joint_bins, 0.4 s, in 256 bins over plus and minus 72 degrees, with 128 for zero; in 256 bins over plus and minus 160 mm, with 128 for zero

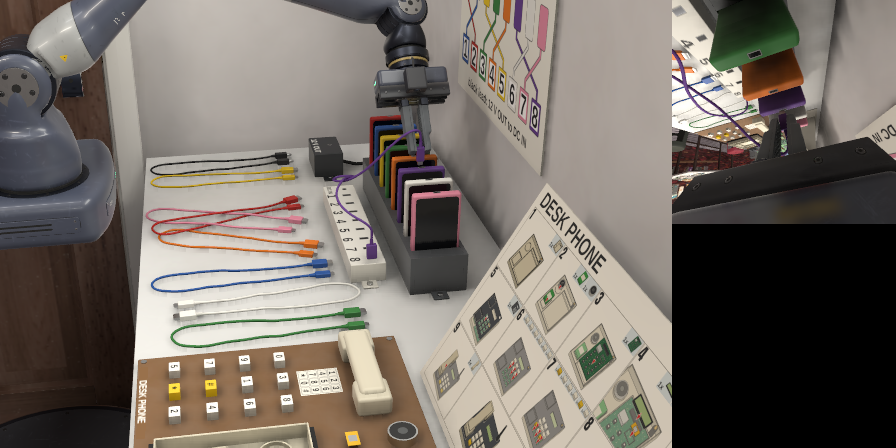R joints 1 59 51 -41 74 -77, 664 -148 984, 0 -63 -78, 100 -1 1, 11. Torso joints 532. Base. Camera 312 -1496 1535, 14 88 -44, 99 -17 -1

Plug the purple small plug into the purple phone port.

128 129 128 128 127 129 0 128 128 128 128
